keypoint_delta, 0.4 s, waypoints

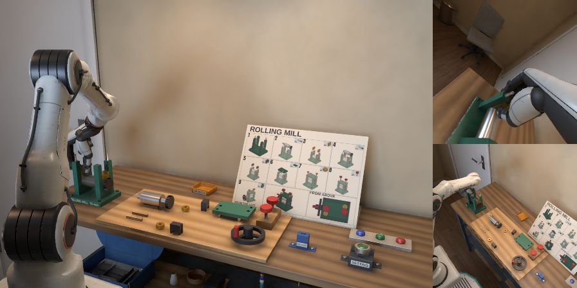R -496 500 1395, 3 98 18, -90 -5 43, 15, tips 22 47 176, 35 84 178, 9 85 178, -15 61 80, -31 59 73. Base. Camera 609, 0 28 96, 100 0 0

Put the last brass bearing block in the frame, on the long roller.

R500503500512500494489499505t500493500i500508500m500507500r500500504l501498503 B500500500
